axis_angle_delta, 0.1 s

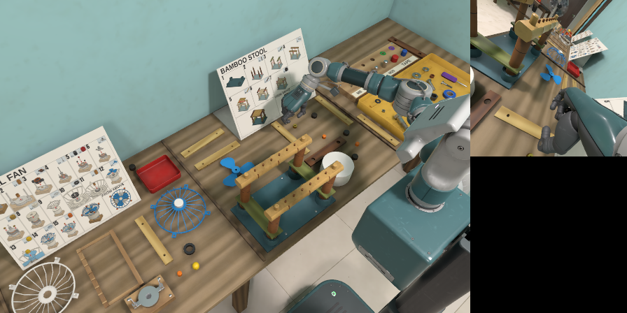R 609 -201 108, 0 1 -100, 5 100 1, 21, tips 16 22 106, 17 72 107, 6 43 74, -10 40 66, -21 39 59. Base. Camera -36 583 1181, 48 -37 -80, -61 -79 0

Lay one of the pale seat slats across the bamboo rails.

position: 0.1 -0.1 -3.9; rotation: -0.10 -0.14 0.99 2.4; gripper: 2.2; thumb: 0.0 -0.1 -0.1; index: 0.0 -0.2 0.0; middle: 0.0 0.0 0.0; ring: 0.0 0.0 0.0; little: 0.0 0.0 0.0
base: 0.0 0.0 0.0
